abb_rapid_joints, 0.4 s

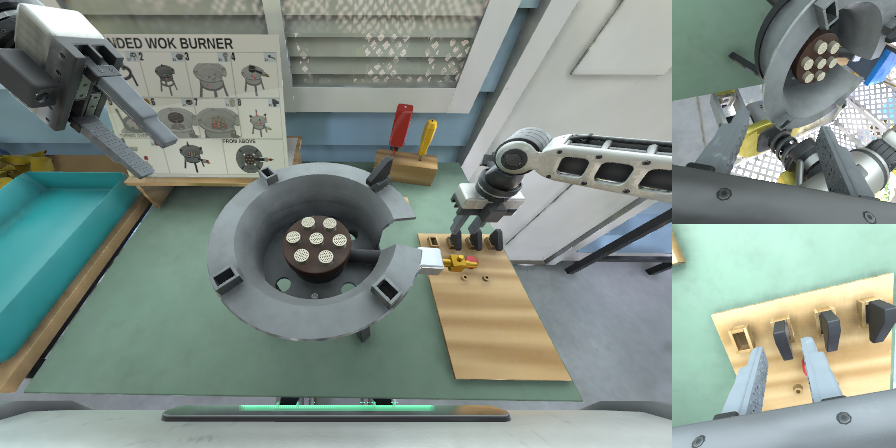R joints 86 60 -104 101 85 -73 42, 432 -302 71, 0 0 -100, -1 -100 0, 32. L joints 105 68 -89 101 141 -97 36, 349 225 334, -33 -59 -74, 0 -78 63, 62. Torso joints 416. Base. Head 0 52. Camera 115 0 494, 62 0 -79, 0 -100 0
T_ROB_R: MoveAbsJ [86.1,60.1,-104.4,100.8,84.8,-72.9,42.1], vmax, fine, tool0;
T_ROB_R: g_MoveTo 32.4;
T_ROB_L: MoveAbsJ [105.1,67.6,-88.8,101.0,141.5,-96.5,35.6], vmax, fine, tool0;
T_ROB_L: g_MoveTo 62.2;
Set_torso [415.9];
Set_base [0.0,0.0,0.0];
Set_head [0.0,52.0];

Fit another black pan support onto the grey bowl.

T_ROB_R: MoveAbsJ [83.7,59.2,-104.9,99.7,83.2,-70.5,42.6], vmax, fine, tool0;
Set_base [0.0,0.1,0.0];
Set_head [0.1,51.9];
